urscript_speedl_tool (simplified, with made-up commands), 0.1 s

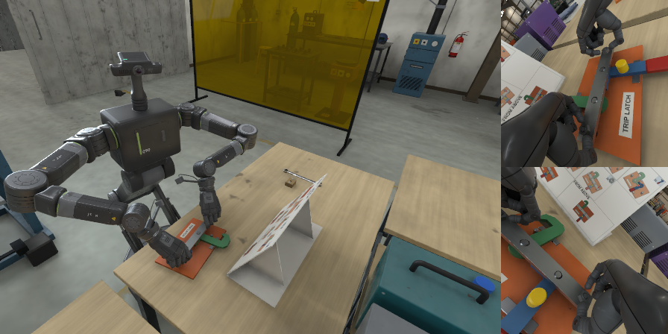R -212 786 571, -1 100 0, 97 1 -22, 13, tips 17 27 106, 18 67 108, 6 43 74, -10 40 65, -21 40 58. L -133 786 754, 0 100 0, -30 -1 95, 13, tips 18 -28 106, 18 -67 108, 7 -44 74, -10 -40 66, -22 -39 58. Base. Camera 818, 3 56 83, 100 -6 0

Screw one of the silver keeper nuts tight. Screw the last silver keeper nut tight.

right: speedl(in_tool([-0.002, 0.004, 0.003, 0.02, 0.02, -1.20]), a=5)
right: rq_move(221)
right: set_thumb([0.000, 0.000, 0.000])
right: set_index([0.000, 0.000, 0.000])
right: set_middle([0.000, 0.000, 0.000])
right: set_ring([0.000, -0.001, 0.011])
right: set_little([0.000, 0.000, 0.000])
left: speedl(in_tool([0.000, 0.000, 0.000, -0.01, 0.01, -1.20]), a=5)
left: rq_move(220)
left: set_thumb([0.000, 0.000, 0.000])
left: set_index([0.000, 0.000, 0.000])
left: set_middle([0.000, 0.000, 0.000])
left: set_ring([0.000, 0.000, 0.000])
left: set_little([0.000, 0.000, 0.000])
set_base([0.000, 0.000, 0.00])
